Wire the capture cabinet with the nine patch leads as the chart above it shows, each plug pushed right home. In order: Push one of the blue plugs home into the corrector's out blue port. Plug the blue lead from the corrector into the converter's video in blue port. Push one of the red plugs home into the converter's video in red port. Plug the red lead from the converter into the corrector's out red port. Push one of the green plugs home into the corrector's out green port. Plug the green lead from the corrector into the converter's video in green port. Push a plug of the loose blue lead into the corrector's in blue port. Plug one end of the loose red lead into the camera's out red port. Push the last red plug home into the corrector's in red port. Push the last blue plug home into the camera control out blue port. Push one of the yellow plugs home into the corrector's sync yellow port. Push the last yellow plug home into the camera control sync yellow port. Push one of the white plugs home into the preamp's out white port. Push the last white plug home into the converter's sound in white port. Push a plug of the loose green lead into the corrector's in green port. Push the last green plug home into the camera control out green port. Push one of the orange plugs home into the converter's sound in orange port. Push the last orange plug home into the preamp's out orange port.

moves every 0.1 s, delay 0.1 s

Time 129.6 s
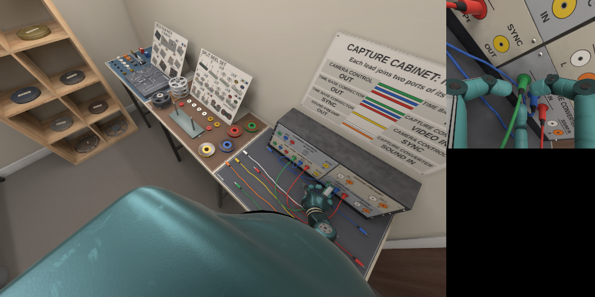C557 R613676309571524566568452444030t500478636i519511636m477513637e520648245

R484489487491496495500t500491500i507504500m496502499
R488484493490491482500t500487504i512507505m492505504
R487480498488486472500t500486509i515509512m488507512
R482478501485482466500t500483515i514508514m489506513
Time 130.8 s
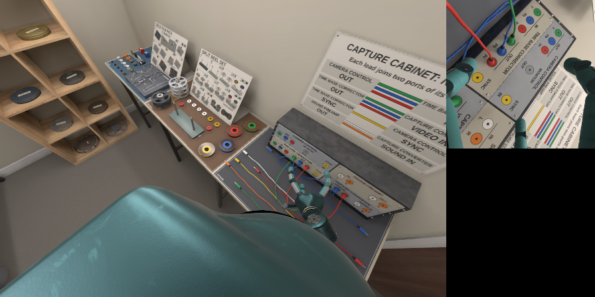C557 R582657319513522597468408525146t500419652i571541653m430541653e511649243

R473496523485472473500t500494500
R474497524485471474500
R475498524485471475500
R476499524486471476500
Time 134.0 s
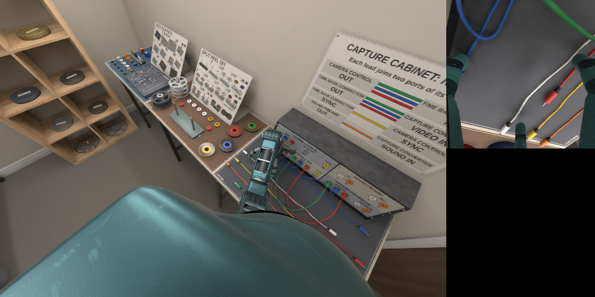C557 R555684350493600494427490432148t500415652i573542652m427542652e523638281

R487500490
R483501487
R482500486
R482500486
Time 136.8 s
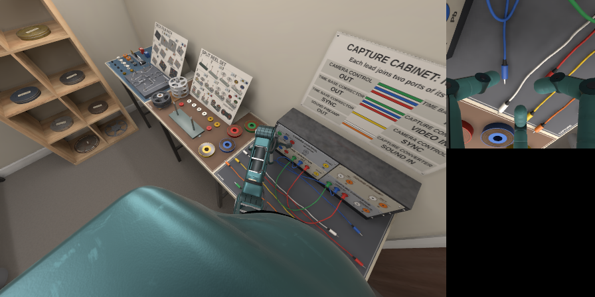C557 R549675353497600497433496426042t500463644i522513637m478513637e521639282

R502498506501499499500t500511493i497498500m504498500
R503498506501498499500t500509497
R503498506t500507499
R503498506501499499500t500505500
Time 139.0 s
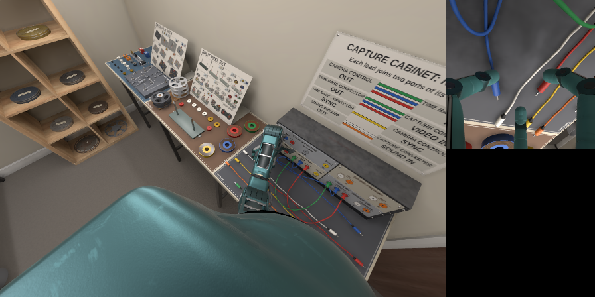C557 R552684349485598486428480434069t500458651i538522651m462522651e525636285

hold
R498502501t500498500
R493501505t500498501
R488501509
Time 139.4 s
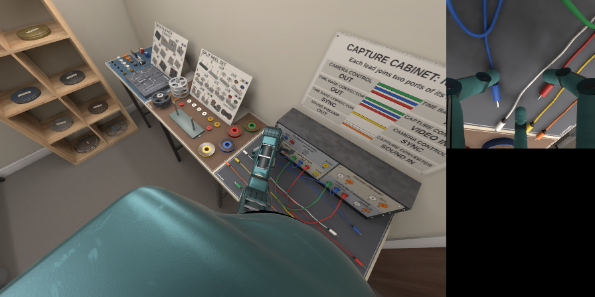C557 R551684350486598487428480434069t500458651i538522651m462522651e524636285

R485501511t500498501
R484502511
R483502512
R484502511
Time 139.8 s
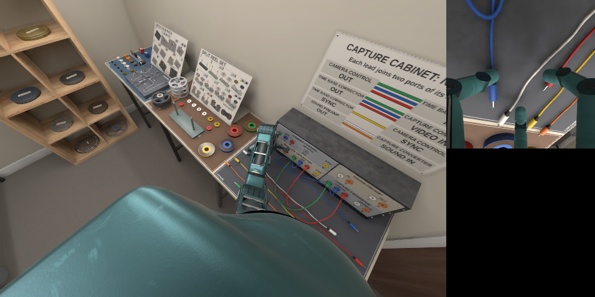C557 R546684354486598487428481434070t500457651i538522651m462522651e522634288

Rt500498500
R498501501
R500500500
R500497500t500498501
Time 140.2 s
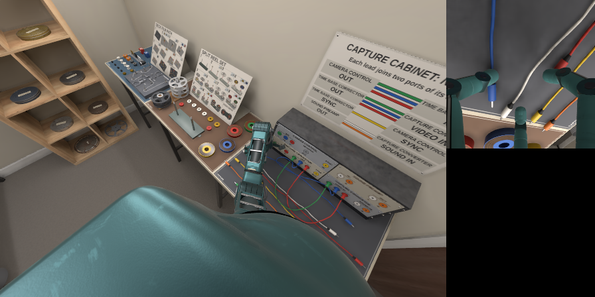C557 R543684356486598486428481434070t500456651i538522651m462522651e521634289

R500490500
R500483501501499500500t500503496i497499496m502499496
R500484506503494498500t500509491i493496489m507496489
R499489511505488496500t500513486i490494486m510494486
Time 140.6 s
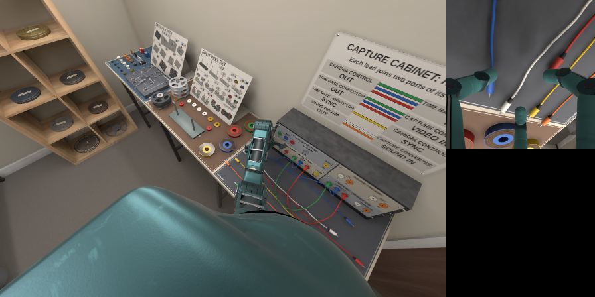C557 R543679356487598488430482431064t500459648i534520647m465520647e521634289

R498491514507485495500t500512489i490494489m510494489
R498492514507485495500t500509493i491495494m509495494
R499492514507485495500i491495498m509495498
R500493513507486495500i495497499m505497499
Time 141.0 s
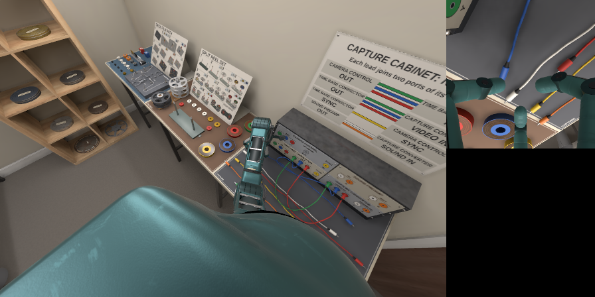C557 R543675363497600496447495415037t500472637i523513636m477513636e520634289

R500496508505492497500t500502500i496498500m504497500
Rt500505500i498499500
Rt500503500i499500500m501500500
R500500500500500500500t500506498i495497497m505497497
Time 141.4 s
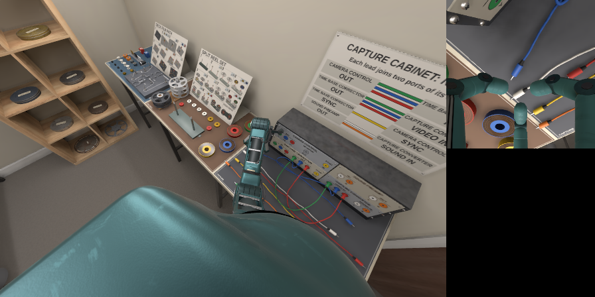C557 R543674365500600500453500412029t500476637i519511636m481511636e520635288

R501501499t500500499i502501500m498501500
R505511498500503500500t500499500
R510522496500507500500
R512527496500509500500
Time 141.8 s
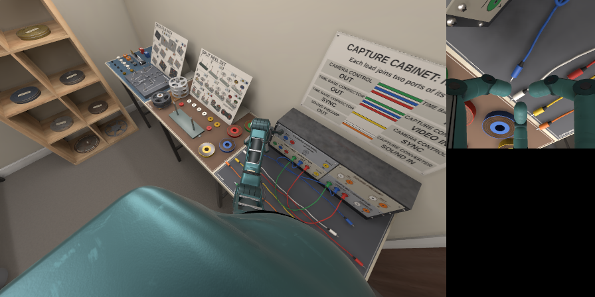C557 R545677365500600500450500413030t500476636i520511636m480511636e520636287

R511527496500508500500
R506523497500505500500
R502518499
R500512500
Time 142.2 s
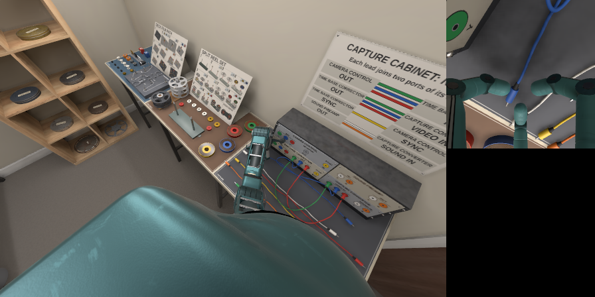C557 R548688363500600500442500418032t500476636i521512636m479512636e520636285

R500508500
R500504500
hold
hold
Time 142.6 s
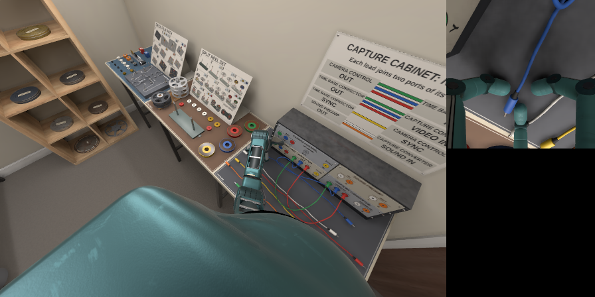C557 R548691363500600500442500418032t500476636i521512636m479512636e520636285

R500500500t500503500i498499500m502499500
Rt500506500i496498500m504498500
hold
Rt500504500i496498500m504498500
Rt500503500i496498500m504498500
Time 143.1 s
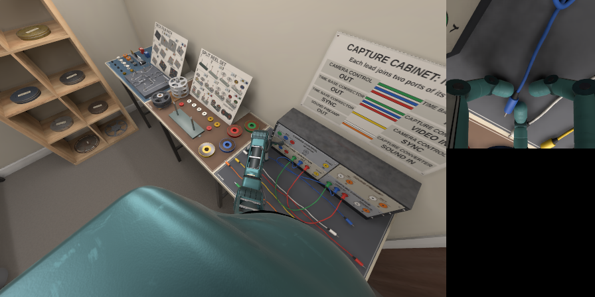C557 R548691363500600500442500418022t500481636i517510636m483510636e520636285

Rt500503500i496498500m504498500
Rt500503500i496498500m504498500
Rt500504500i496498500m504498500
Rt500499500i496498500m504498500
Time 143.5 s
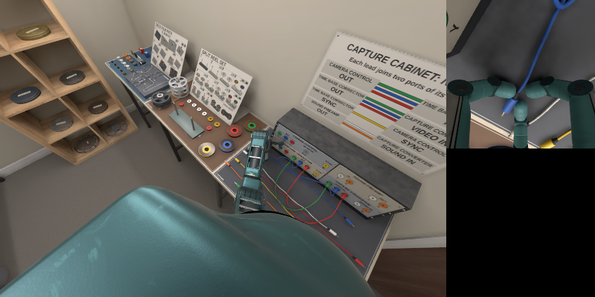C557 R548691363500600500442500418014t500485636i513508636m486508637e520636285

Ri496498500m499500500
Ri496498500
Ri496498500
Ri496498500
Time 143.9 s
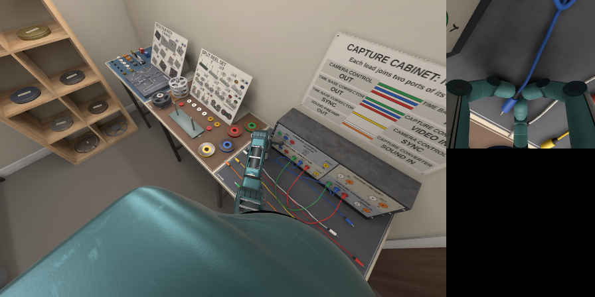C557 R548691363500600500442500418012t500483636i509505636m486508636e520636285

Ri496498500
Ri496498500
Ri496498500
Ri496497500
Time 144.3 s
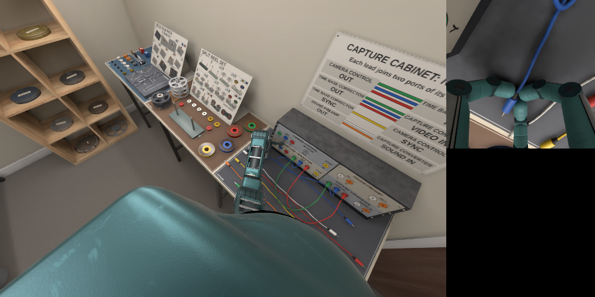C557 R548691363500600500442500418010t500483636i505503637m486508636e521636285

Ri495497500
Rt500503499i498499498m503499499
Rt500505498i496498496m506497497
Rt500508496i493496493m509495495
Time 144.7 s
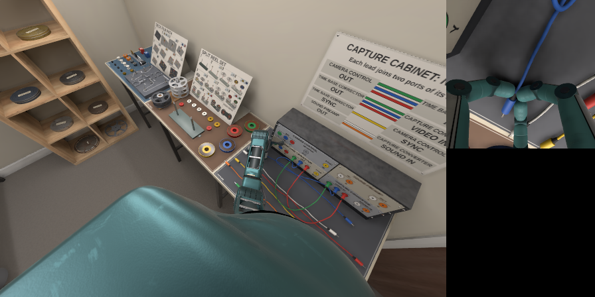C557 R548691363500600500442500418006t500484636i503502636m488507636e520636285

hold
Rt500506497i494496495m505497497
Rt500505498i495497496m503498498
R500501500
